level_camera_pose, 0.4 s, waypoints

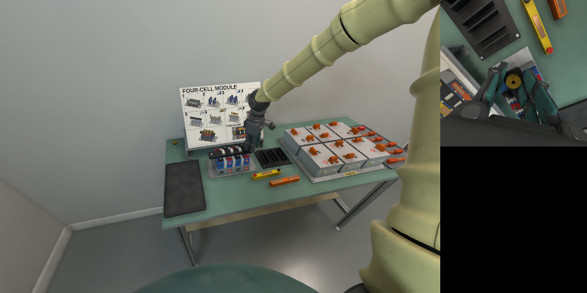R 154 504 596, 0 100 -1, -56 -1 -83, 33. Base. Camera 627, 0 65 76, 100 0 0
R538626399500600499444499417033 B500500500

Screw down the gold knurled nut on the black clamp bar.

R538626399500600499528499404033
